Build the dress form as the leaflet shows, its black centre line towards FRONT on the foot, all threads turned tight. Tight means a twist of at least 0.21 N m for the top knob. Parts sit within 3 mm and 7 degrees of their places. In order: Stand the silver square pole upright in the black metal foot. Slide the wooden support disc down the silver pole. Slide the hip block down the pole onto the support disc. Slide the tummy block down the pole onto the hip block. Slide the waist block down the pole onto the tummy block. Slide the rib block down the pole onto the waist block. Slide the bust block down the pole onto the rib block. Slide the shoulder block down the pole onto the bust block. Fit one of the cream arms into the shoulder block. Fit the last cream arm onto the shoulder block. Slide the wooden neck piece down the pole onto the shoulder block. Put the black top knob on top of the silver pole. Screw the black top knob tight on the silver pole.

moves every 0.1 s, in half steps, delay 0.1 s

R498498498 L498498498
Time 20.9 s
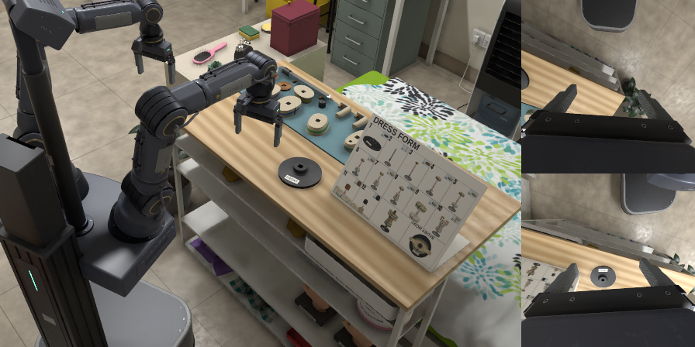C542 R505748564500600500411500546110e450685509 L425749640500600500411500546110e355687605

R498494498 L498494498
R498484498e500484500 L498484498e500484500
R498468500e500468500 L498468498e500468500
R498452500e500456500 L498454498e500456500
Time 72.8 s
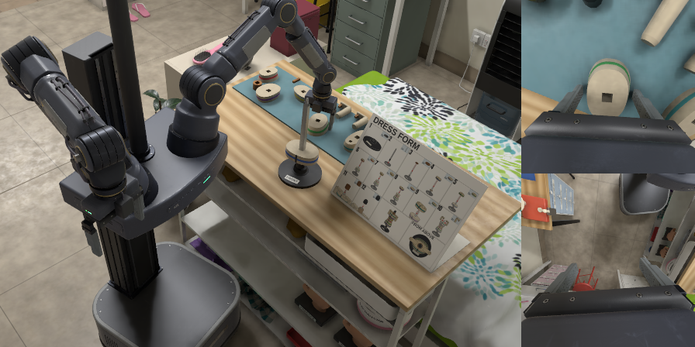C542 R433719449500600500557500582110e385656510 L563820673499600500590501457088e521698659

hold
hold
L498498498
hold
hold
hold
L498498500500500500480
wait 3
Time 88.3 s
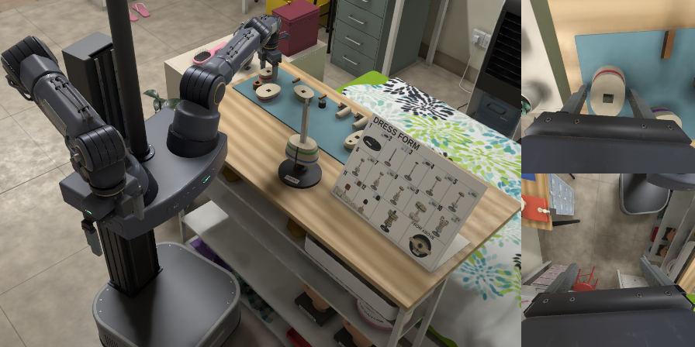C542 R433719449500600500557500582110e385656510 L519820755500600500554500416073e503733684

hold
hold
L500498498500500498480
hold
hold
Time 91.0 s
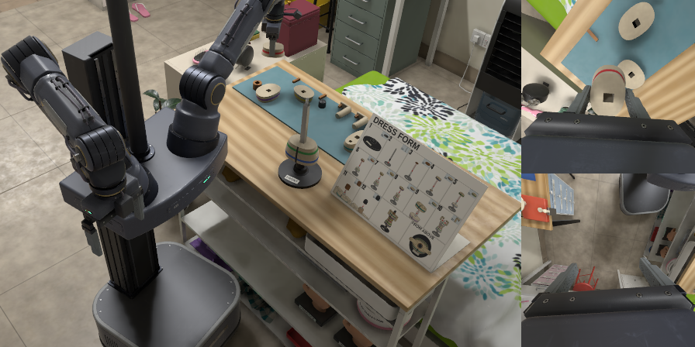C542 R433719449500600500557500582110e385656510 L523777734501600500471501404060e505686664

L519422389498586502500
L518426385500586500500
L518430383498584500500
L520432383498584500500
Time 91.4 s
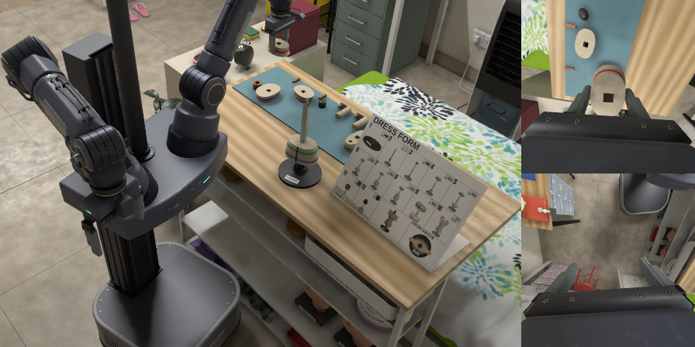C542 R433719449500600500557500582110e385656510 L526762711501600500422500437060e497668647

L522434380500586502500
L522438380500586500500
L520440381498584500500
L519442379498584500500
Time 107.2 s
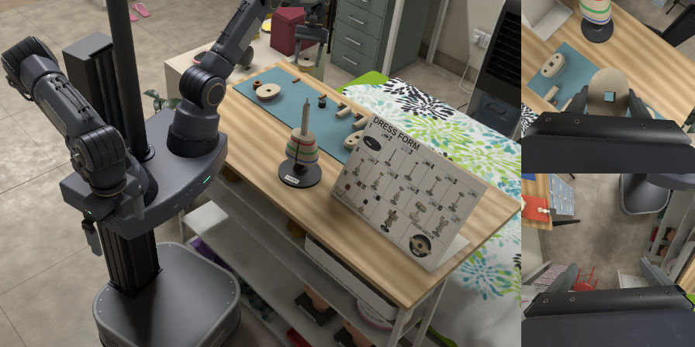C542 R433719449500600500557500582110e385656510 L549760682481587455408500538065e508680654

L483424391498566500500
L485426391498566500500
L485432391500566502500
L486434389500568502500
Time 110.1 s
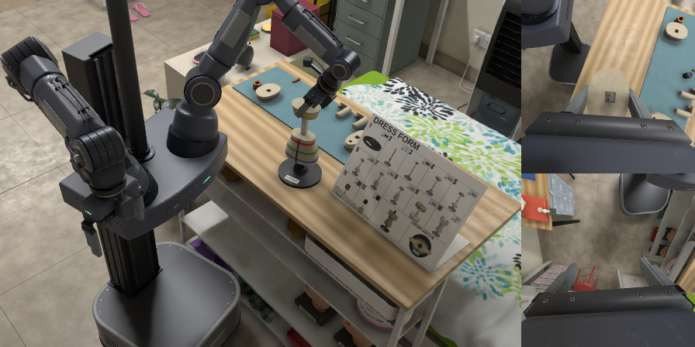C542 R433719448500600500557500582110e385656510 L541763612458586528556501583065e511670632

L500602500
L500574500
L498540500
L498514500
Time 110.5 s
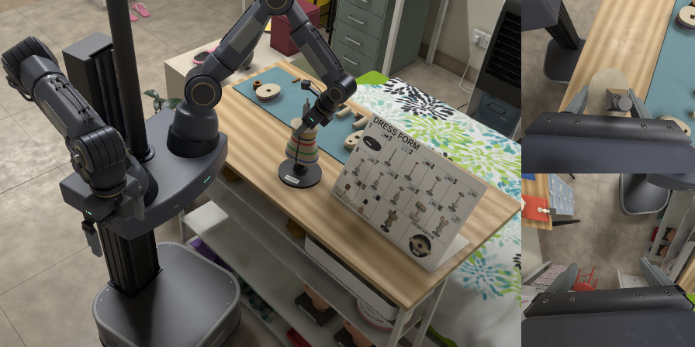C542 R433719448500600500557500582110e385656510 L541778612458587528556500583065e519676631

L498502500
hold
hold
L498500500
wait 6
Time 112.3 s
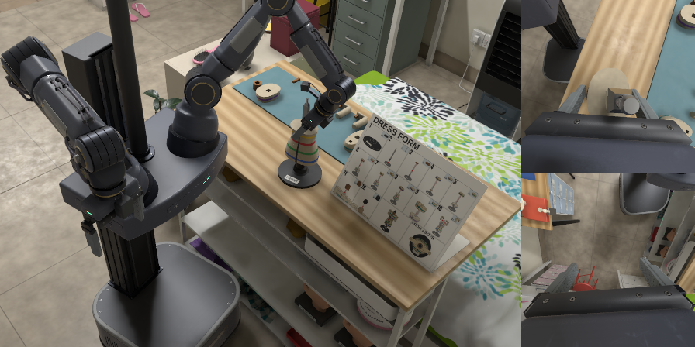C542 R433719448500600500557500582110e385656510 L541778612459587528556500583079e519676631

L504490497
L509480494
L515464491
L520452486
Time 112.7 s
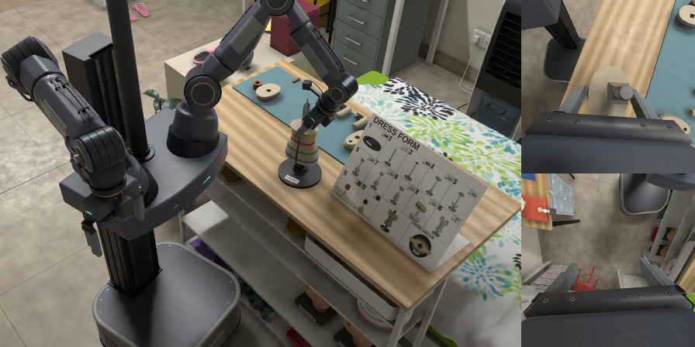C542 R433719448500600500557500582110e385656510 L543775611459587528556500583079e518675631

L529436481
L533428480500490498500
L530426487497458496500
L519440505497428492506
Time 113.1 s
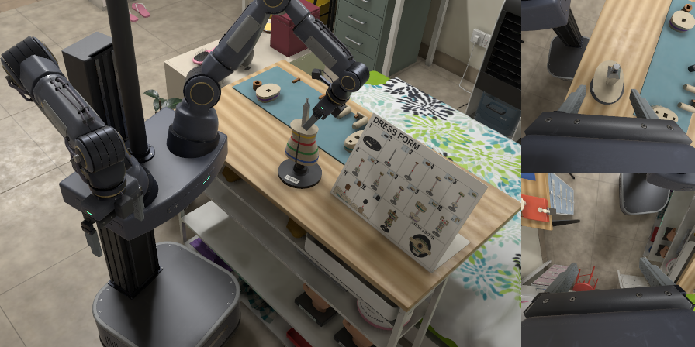C542 R433719448500600500557500582110e385656510 L550761607457587523547500588079e516673630

L509460527496408490500
L496484547498406490500
L489502563500406490500
L485514574502406489500
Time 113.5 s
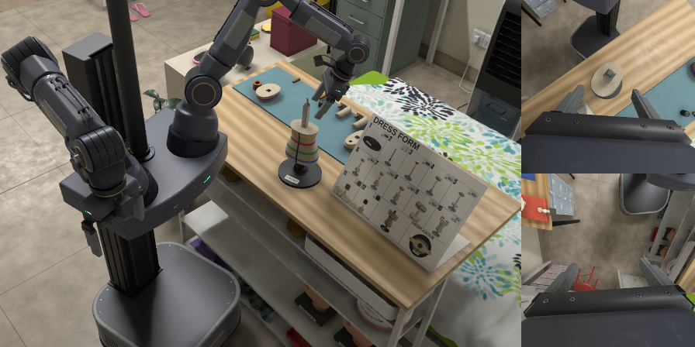C542 R433719448500600500557500582110e385656510 L550756615459591492483500598085e506668635

L480524585504404489500
L478532593506402489500
L475538600508404490500
L472542608511402492500
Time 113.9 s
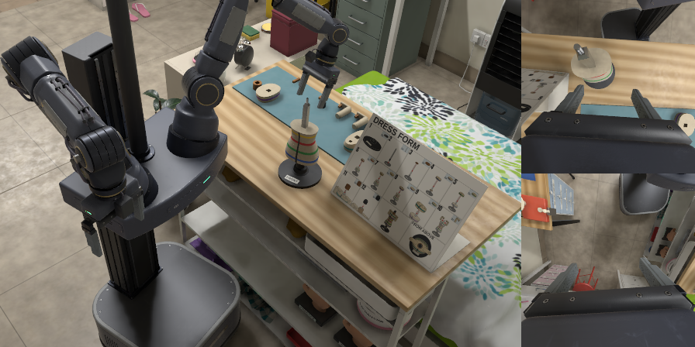C542 R433719448500600500557500582110e385656510 L546763633478594473424500565085e496663638

L469546613511400496500
L468548617511398496500
L465552622512398498500
L463552622512400500500e505512526
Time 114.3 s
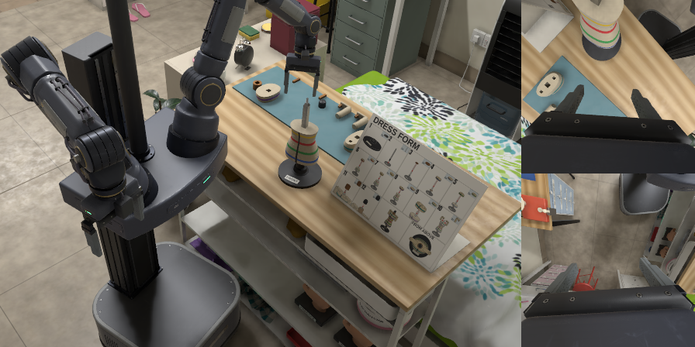C542 R433719448500600500557500582110e385656510 L539774660503597474401500489085e493663640

L461554623513400504500e512520532
L459556627513398506500
L461556623512398508500
L458556621510398508500
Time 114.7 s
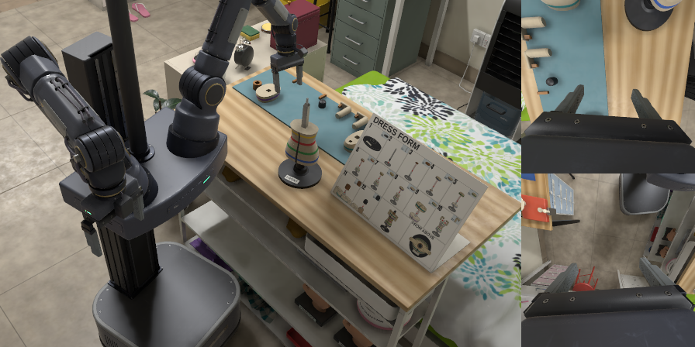C542 R433719449500600500557500582110e385656510 L532784682512598486426499433085e497668647

L457558623508394511500
L454558622506392511500
L459554611504394511500
L458552605502392512500
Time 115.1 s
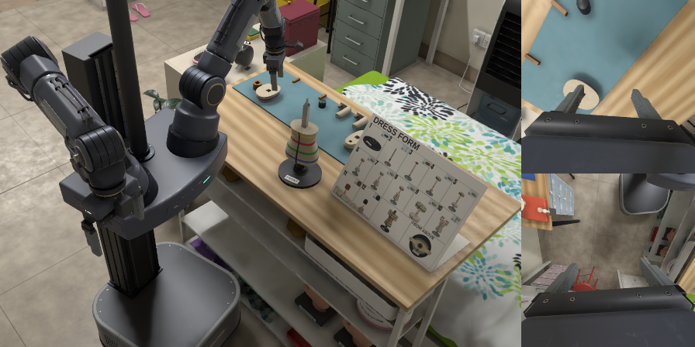C542 R433719449500600500557500582110e385656510 L523796707509600499493499400085e506680656

L465542587498396513500
L471534568496406511500
L485520539497426507500
L491510518499448504500
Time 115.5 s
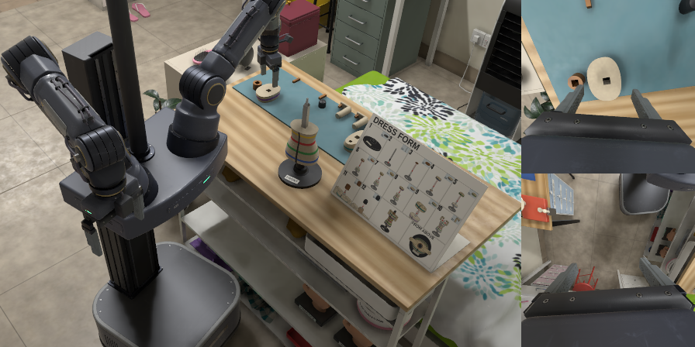C542 R433719449500600500557500582110e385656510 L518804722501600500556499417085e514693663

L497500505498472502500
hold
hold
L500502498
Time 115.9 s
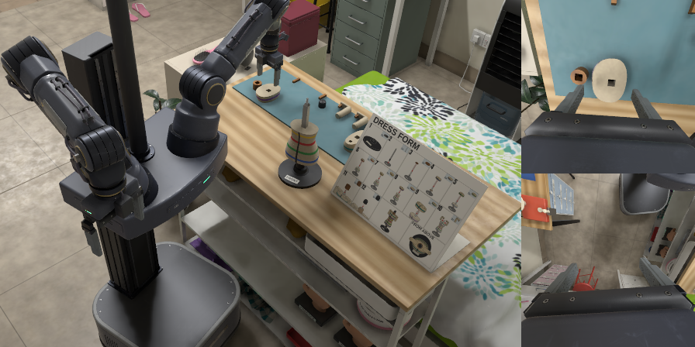C542 R433719449500600500557500582110e385656510 L517804722500600499566499425085e515695663

L500514498
L498528498502500500500
L498542498e502522514
L500550498e501528518
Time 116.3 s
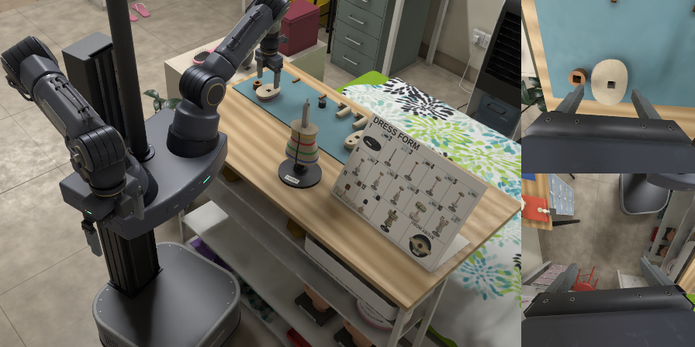C542 R433719449500600500557500582110e385656510 L517809722500600500566500425085e515698664

L500552498
L500546500
L498534500
L500530498500502500500
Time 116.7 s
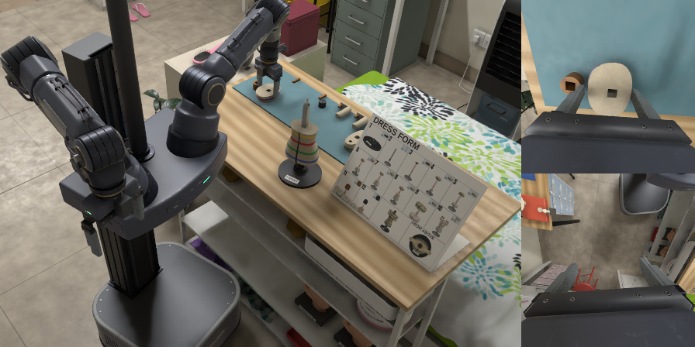C542 R433720448500600500557500582110e385656510 L517816722500600502566502425084e516702666

L500532498
hold
hold
hold
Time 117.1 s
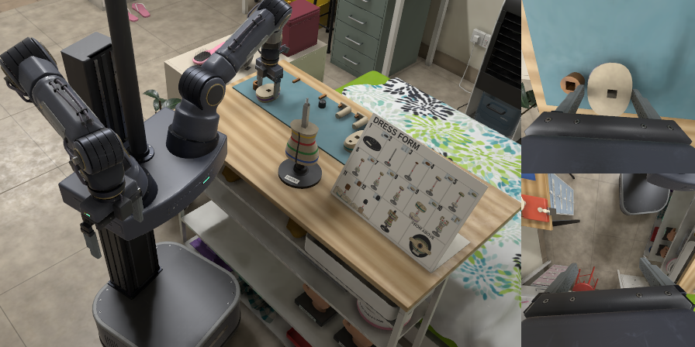C542 R433720448500600500557500582110e385656510 L517816722497600505566505425083e518703665

L500528498491502494490
hold
hold
hold
hold
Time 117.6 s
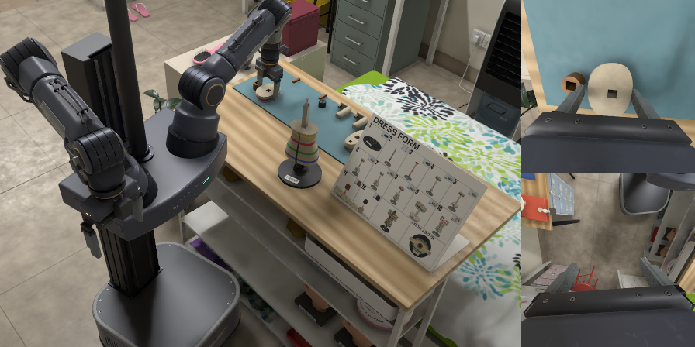C542 R433720448500600500557500582110e385656510 L517816723497600505566505425076e517703666

hold
hold
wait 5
L503522493
L503512493
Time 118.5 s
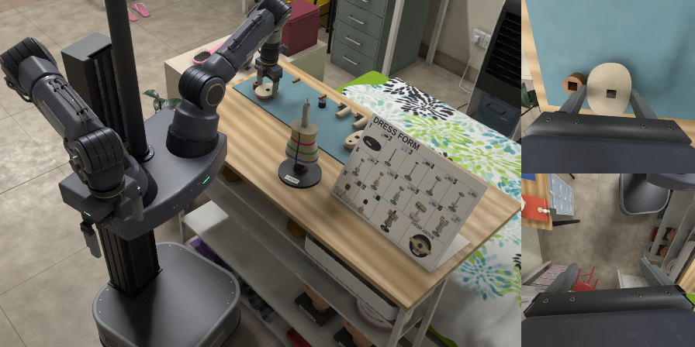C542 R433720448500600500557500582110e385656510 L517816723497600505566505425076e517703666

L503494493
L503472493
L501440496493506497500
L499410496498518498500
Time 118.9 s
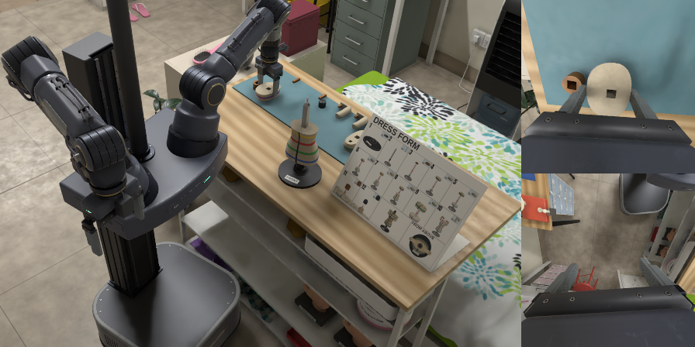C542 R433719449500600500557500582110e385656510 L517809722499600501563501423076e516699665

L503392483498542498500
L508384462498572498500
L514384441498594500500
L515392424498602500500
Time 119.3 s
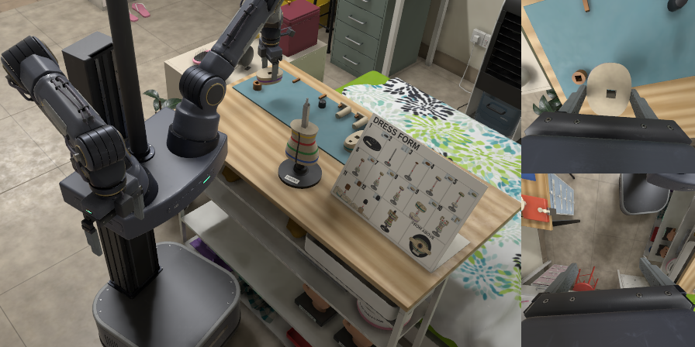C542 R433719449500600500557500582110e385656510 L519788716500600500524500403076e509681655

L517400414498602500500
L520404405498604500500
L521414401498600500500
L523418399498602500500
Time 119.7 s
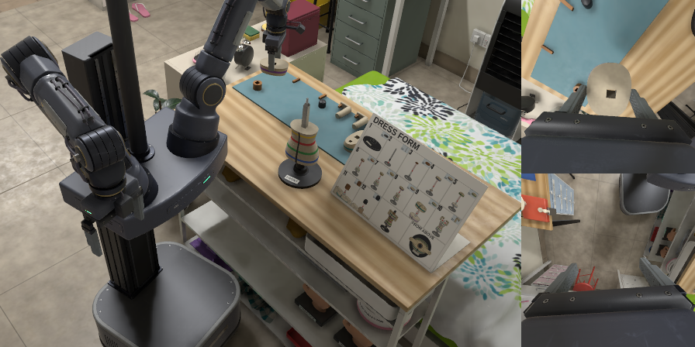C542 R433719449500600500557500582110e385656510 L524767694500600500446499416076e495664641

L522418395498604502500
L522424395498600502500
L524426392498600502500
L525428390498602500500
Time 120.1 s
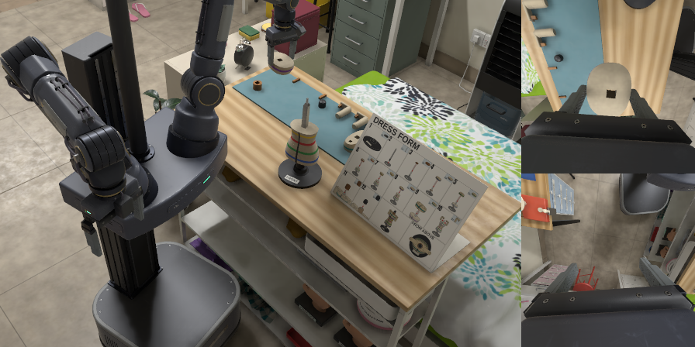C542 R433719448500600500557500582110e385656510 L528751673498600500404498472076e477656632

L523432390500602500500
L525434386500606502500
L525438388500606502500e457498497
L527444390498606502500
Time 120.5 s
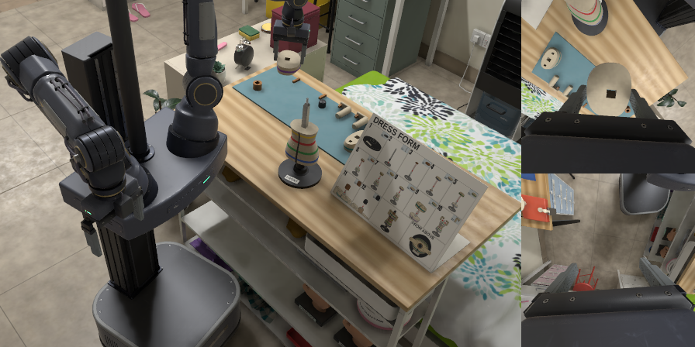C542 R433719448500600500557500582110e385656510 L533740653498600502407498536076e463654630

L527448390498608502500
L525454390500608500500
L524464394500606500500
L523474400500604500500
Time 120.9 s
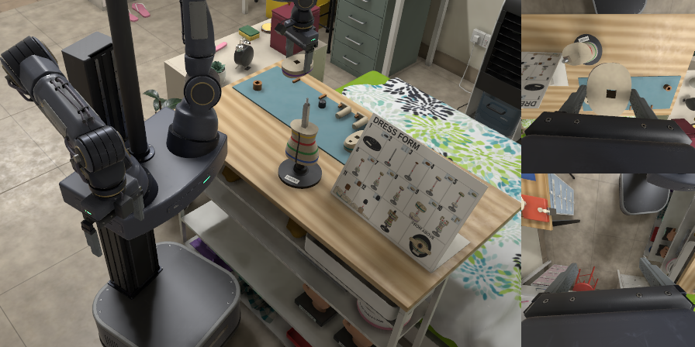C542 R433719448500600500557500582110e385656510 L538730631500600504458497591076e462655633

L522488407500606500500
L520504415500608500500
L515528432500602500500
L510554454500590500500
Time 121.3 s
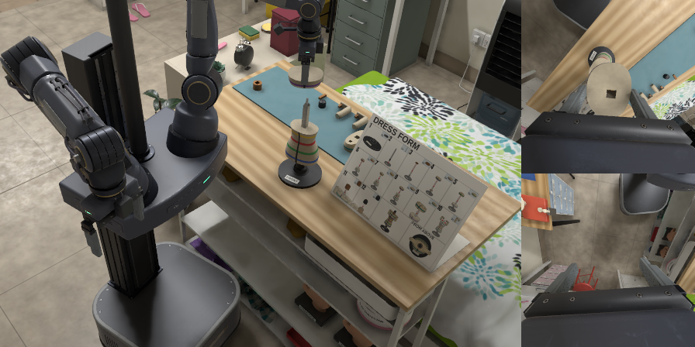C542 R433719448500600500557500582110e385656510 L542732612502600504538496592076e468656635

L506560477500562500500
L503546491500532500500
L500524498
L498508500
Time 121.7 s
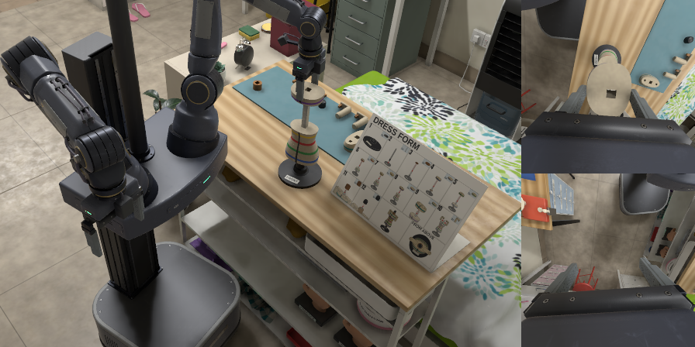C542 R433719448500600500557500582110e385656510 L543741610503600503557496582076e472656635

hold
L498500502
hold
L498496502496498503500
L498488502491498508500
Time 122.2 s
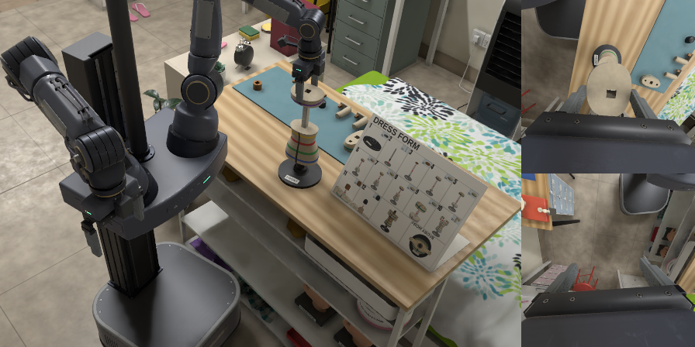C542 R433719448500600500557500582110e385656510 L543741610502600502556498583076e472656635

L498492502490498510500
L498508502492500510500
L498524502
L498534502498500502500
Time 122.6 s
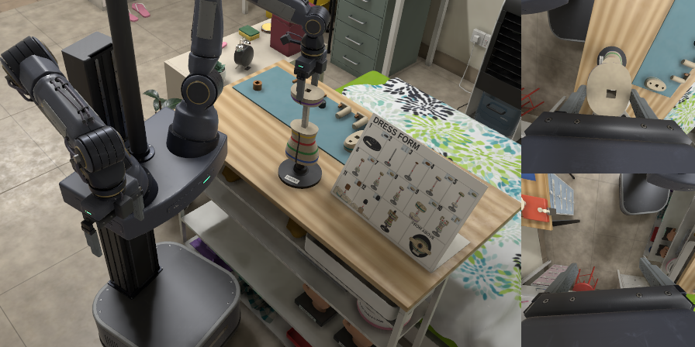C542 R433719448500600500557500582110e385656510 L543742610496600497556505583076e475656634

L498542502
L498550502
L498548500503500506500
L498538500511500514500
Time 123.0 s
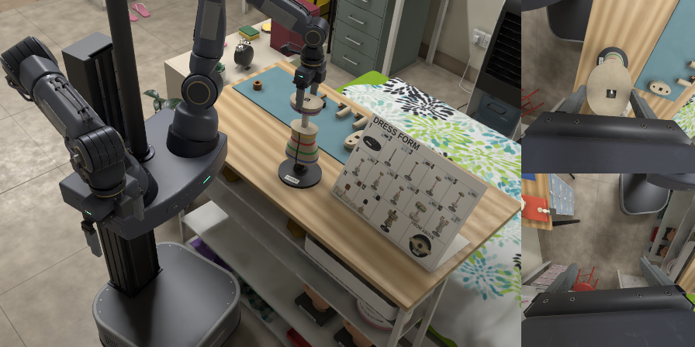C542 R433719448500600500557500582110e385656510 L543753610493600498556505583076e480657633

L500524500516500524500
L500516500522500533500
L500514500525500536508
L500512500525500536500
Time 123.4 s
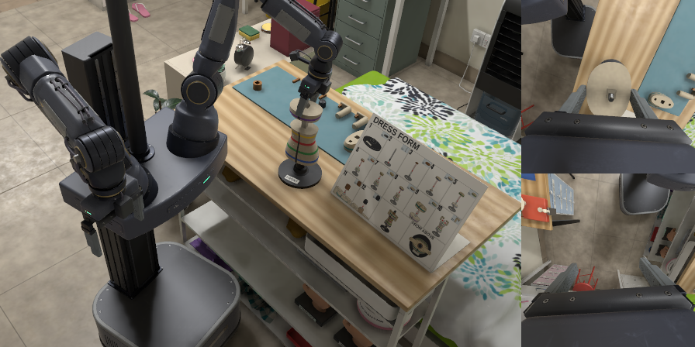C542 R433719448500600500557500582110e385656510 L543756610474596511555505584077e495660629

L500512500525500536500
L500512500524498534500
L498524500517496525500
L498544500505492507500
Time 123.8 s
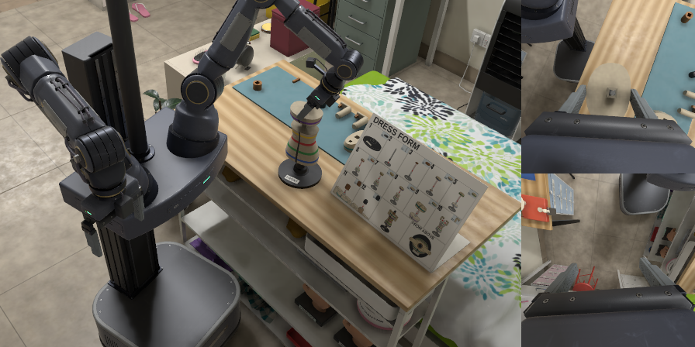C542 R433719448500600500557500582110e385656510 L543760610452584525552504585077e511667623

L498552502497492496500
L498540502497494494500
L498522502
hold
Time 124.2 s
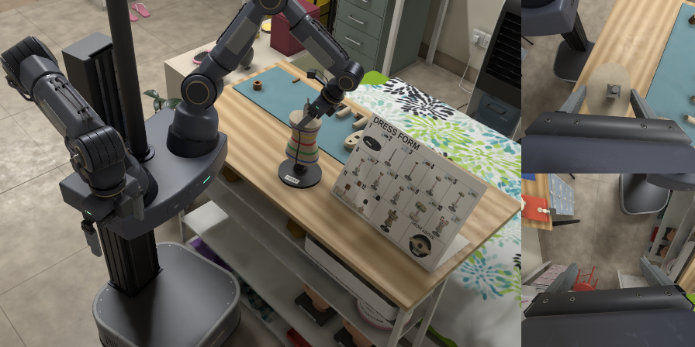C542 R433719448500600500557500582110e385656510 L543767610453585522549505587077e514669623

L500506502
hold
hold
L498500502500500500500
hold
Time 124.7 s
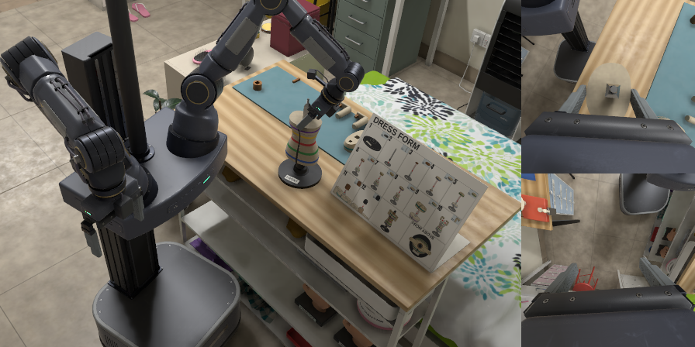C542 R433720448500600500557500582110e385656510 L543767610453585522549505587077e514669623

hold
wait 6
L498498500500500500516
hold
hold
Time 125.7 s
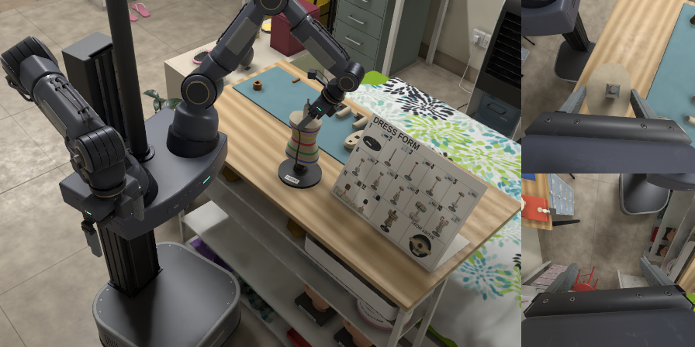C542 R433719448500600500557500582110e385656510 L543767610452585522549505587077e514669623

hold
hold
hold
L500496502
